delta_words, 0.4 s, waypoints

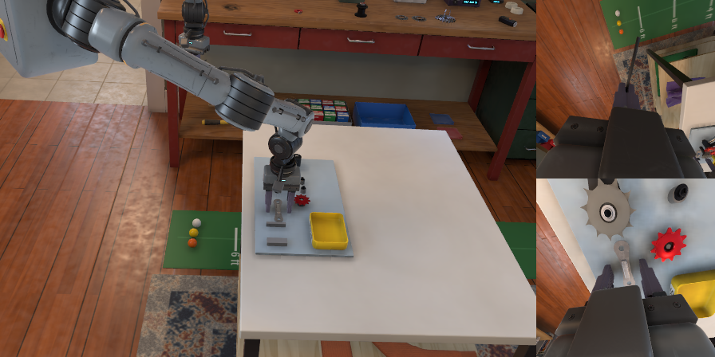R 96 958 1188, 0 100 0, 100 0 2, 48. L -197 855 1793, 0 100 0, 91 0 -41, 3. Base. Camera 984, 4 59 81, 100 -7 0

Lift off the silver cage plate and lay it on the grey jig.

R up 3 tipaway 0 open 7 L right 0 close 3 B500500500
